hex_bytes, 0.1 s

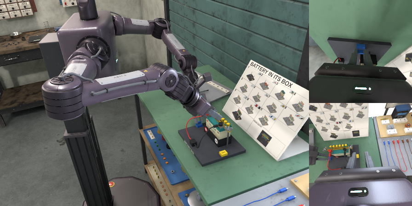R 174 547 780, 67 71 22, 32 0 -95, 26. L 153 763 1047, 16 89 -42, 94 0 34, 18. Base. Camera 814, -4 52 85, 100 8 0

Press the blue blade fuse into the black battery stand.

800800800800800800C4580B803803800800800FFF800800800
